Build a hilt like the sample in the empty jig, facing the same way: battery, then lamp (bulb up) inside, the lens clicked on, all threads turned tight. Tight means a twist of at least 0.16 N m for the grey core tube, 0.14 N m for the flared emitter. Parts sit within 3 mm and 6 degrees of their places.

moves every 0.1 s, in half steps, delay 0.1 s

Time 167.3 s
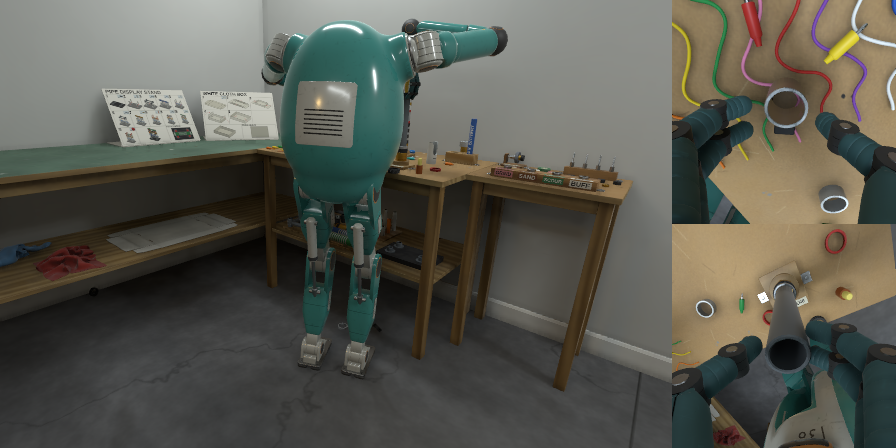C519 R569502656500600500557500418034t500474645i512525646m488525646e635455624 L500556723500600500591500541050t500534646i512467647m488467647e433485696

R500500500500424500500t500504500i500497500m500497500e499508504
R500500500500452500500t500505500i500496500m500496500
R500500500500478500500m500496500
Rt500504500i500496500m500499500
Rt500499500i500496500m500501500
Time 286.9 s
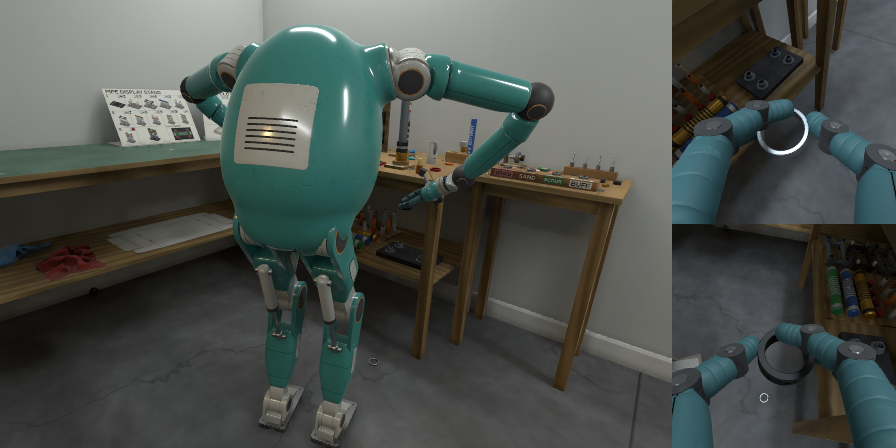C519 R564591585436554555555482582026t500473645i512502644m488529646e625503511 L481581630583554511500519402022t500526645i512499644m488474646e378503610

L556410517
L563412519
L565414518
L568416519
L568418519
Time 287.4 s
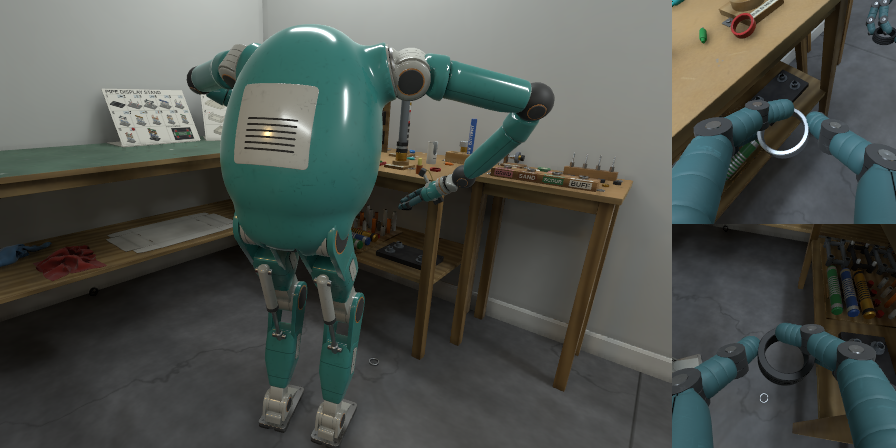C519 R564591585436554555555482582026t500473645i512502644m488529646e625503511 L497559634583554510500519402022t500526645i512499644m488474646e382495615

L570418521e545470533
L568418521
L568420521
L570420519
L568420519
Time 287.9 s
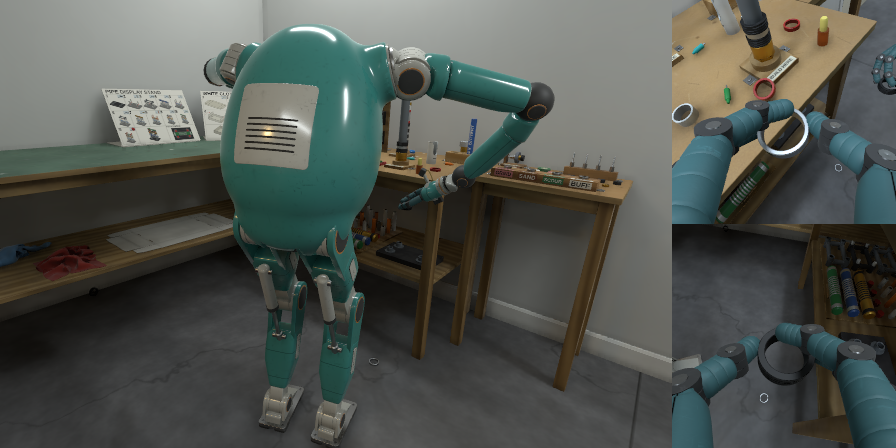C519 R564591585436554555555482582026t500473645i512502644m488529646e625503511 L516537640583554510500518402022t500526645i512499644m488474646e395488624

L568420519
L568420519
L570418519t500493498m500509498e566462520
L570422519e566460516
L568420521
